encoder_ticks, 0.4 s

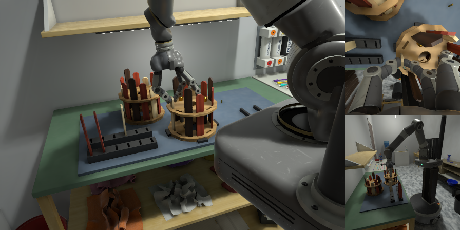R joints -35 37 -43 108 13 55 70, 574 -11 165, -2 -7 -100, -28 -96 8, 0, tips 0 -14 175, 30 103 173, 0 10 177, -30 95 176. Torso joints 784. Base. Camera -137 426 521, 76 -46 -46, -55 -84 -6
1650,2473,1558,3278,2198,2678,2842,0,0,-14,175,30,103,173,0,10,177,-30,95,176,784,0,0,2048

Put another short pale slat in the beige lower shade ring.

1644,2463,1551,3277,2186,2689,2844,7,0,-18,175,30,102,173,0,14,178,-30,96,176,784,0,0,2048
